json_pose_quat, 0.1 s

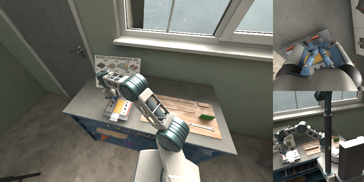R 474 489 60, 12 -4 -99, 38 -92 8, 5, tips 0 -12 158, 12 0 157, 0 12 157, -12 0 157. Base. Camera 16 182 728, 65 16 -74, 24 -97 0
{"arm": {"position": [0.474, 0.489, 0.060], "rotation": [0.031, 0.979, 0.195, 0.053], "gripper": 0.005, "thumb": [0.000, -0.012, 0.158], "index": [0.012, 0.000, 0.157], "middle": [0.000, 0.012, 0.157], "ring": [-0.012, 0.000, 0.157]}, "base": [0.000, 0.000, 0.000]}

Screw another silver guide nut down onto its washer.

{"arm": {"position": [0.475, 0.488, 0.057], "rotation": [0.019, 0.997, -0.054, 0.056], "gripper": 0.000, "thumb": [0.000, -0.011, 0.157], "index": [0.009, 0.000, 0.156], "middle": [0.000, 0.010, 0.156], "ring": [-0.009, 0.000, 0.156]}}
